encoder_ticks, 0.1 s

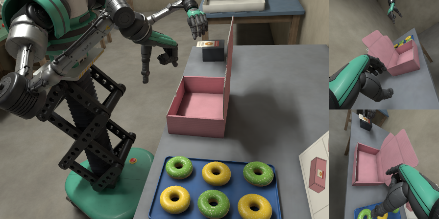R joints 33 63 -4 112 92 -88 -26, 436 -297 1089, 3 -1 -100, 57 82 1, 71, tips 15 -12 123, 15 105 124, 6 44 75, -10 40 66, -22 38 60. L joints 18 34 10 94 96 -87 -64, 473 257 985, 18 -47 -86, -29 81 -50, 50, tips 15 -14 124, 21 -79 125, 4 -79 126, -13 -80 122, -28 -82 109. Torso joints 294. Base. Camera 619 -986 1442, -22 80 -56, 98 19 -10
2419,2768,2001,3317,3093,1042,1747,71,15,-12,123,15,105,124,6,44,75,-10,40,66,-22,38,60,2258,2437,2161,3119,3144,1056,1320,50,15,-14,124,21,-79,125,4,-79,126,-13,-80,122,-28,-82,109,294,0,0,2048

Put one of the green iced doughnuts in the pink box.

2421,2767,1998,3315,3093,1041,1747,71,15,-12,123,15,105,124,6,43,75,-10,40,66,-21,38,60,2260,2437,2160,3117,3144,1055,1320,50,15,-15,124,21,-79,126,4,-79,125,-13,-81,122,-27,-81,109,294,26,2,2040
